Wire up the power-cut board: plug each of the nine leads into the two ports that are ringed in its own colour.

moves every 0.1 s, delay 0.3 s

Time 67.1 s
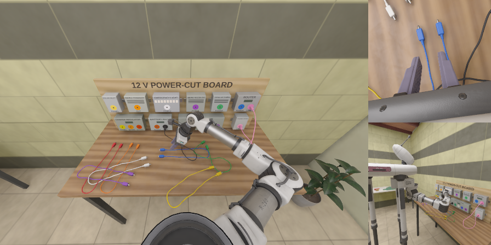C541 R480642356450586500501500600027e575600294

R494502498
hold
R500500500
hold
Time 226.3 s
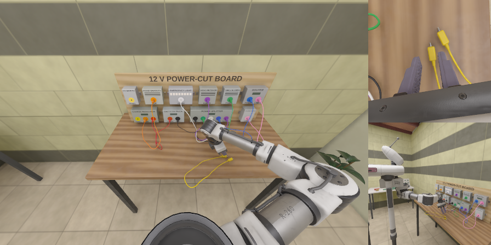C541 R559650353549587507514500401027e586583279

R500510500
R500504500
hold
hold
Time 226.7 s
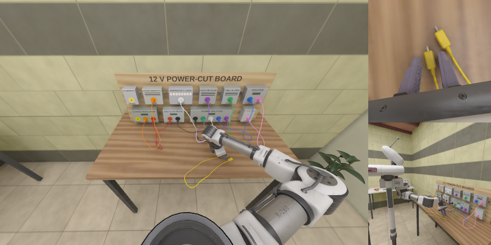C541 R561659353549587506511500401027e585586280

R500500500500500500473
hold
hold
hold
hold
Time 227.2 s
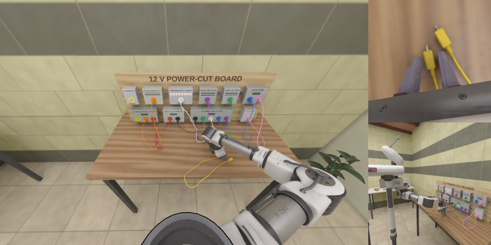C541 R561659353549587506511500401023e585586280

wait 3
R500491500
R499480500
R492468502e499483504
R483460506
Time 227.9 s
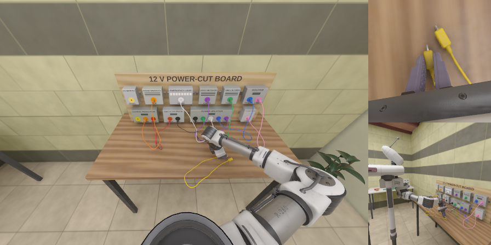C541 R561659353549587506511500401013e585586280

R473457510e488470522
R466458512e485463525
R462460514500498500500e479458528
R460463515500496501500e477461526
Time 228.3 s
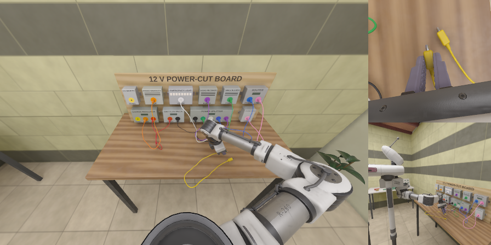C541 R556645354549587506511500401013e583577284

R458465516500492500500e477472525
R456467517500487500500e478480523
R455470517500484500500e479485521
R454471518500483500500e477485521
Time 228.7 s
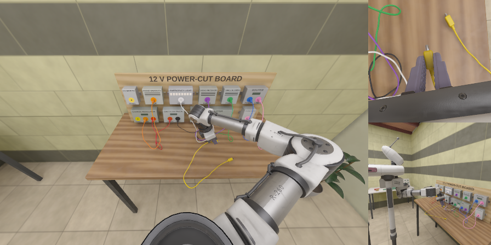C541 R541629360549587508515500401013e574562295

R452474519500482500500
R451477521500481500500
R450481521501481500500e473493522
R449484522501481499500e471493522
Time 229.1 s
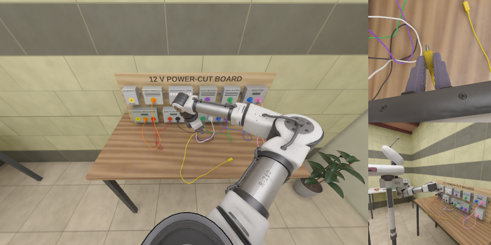C541 R522617368546587518537500407013e565556304

R448489523501482499500e469497523
R447495523501482500500e469501522
R447501523501481500500e469503521
R447505522501481500500e469512522
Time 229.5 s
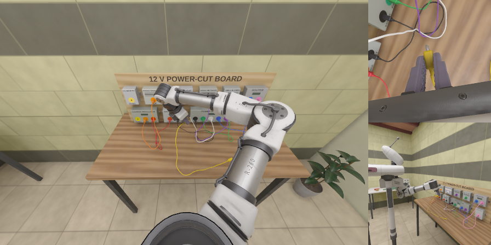C541 R501609376541586531561500421013e552554313

R447509521501481500500
R448515520501481500500
R449518519501481500500
R449522517501481500500e470514514
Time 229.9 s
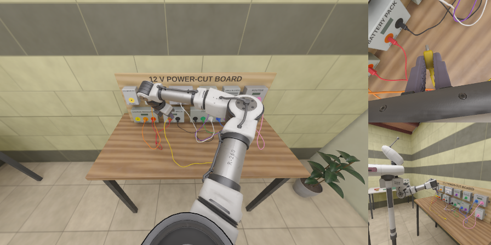C541 R478610386531586541580500439013e539558323

R449525515501481500500e471514512
R450527514501482500500e471517511
R451529513501482500500e471519510
R452531512501482500500e473521508
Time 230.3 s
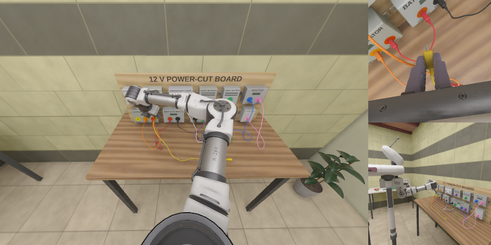C541 R457618393519585548593500463013e526564329

R453531512501483501500e472522507
R454532513500486501500e467523506
R456532516500490500500e461522504
R459531519500494500500e455520502
